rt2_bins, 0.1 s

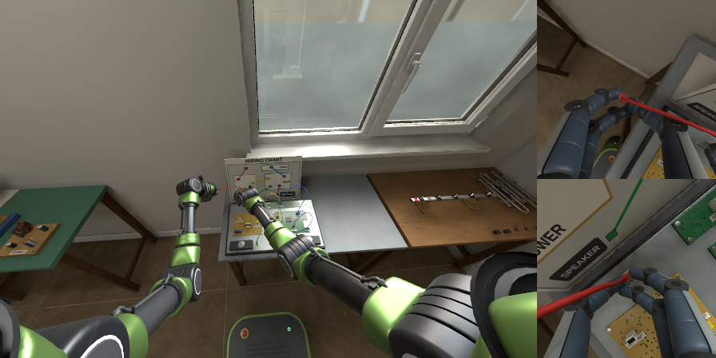R 692 65 820, 29 -19 -94, -56 -83 -1, 0, tips 0 -10 144, 12 11 145, -12 -6 141. L 695 274 895, 33 25 -91, 44 -89 -9, 0, tips 0 7 142, 12 -15 148, -12 4 141. Base. Camera 112 -4 1668, 67 -5 -74, -7 -100 0

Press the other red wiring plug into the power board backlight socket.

0 128 128 128 128 128 128 255 128 128 128 128 128 128 128 128 128 128 128 128 128 128 128 255 128 128 128 128 128 128 128 128 128 128 128 128
